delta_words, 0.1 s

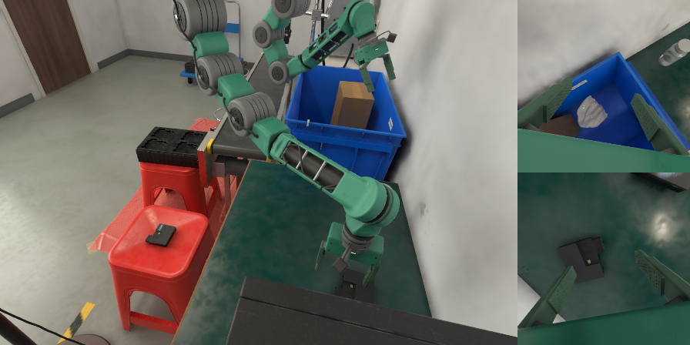R 227 611 383, 0 100 0, -93 0 37, 104. L 457 360 994, 45 82 -35, -81 21 -55, 104. Base. Camera 1440, 2 62 78, 100 -4 0

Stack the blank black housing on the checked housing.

R right 4 up 2 near 1 tipaway 0 L right 3 up 1 near 1 tipaway 0 B524503522
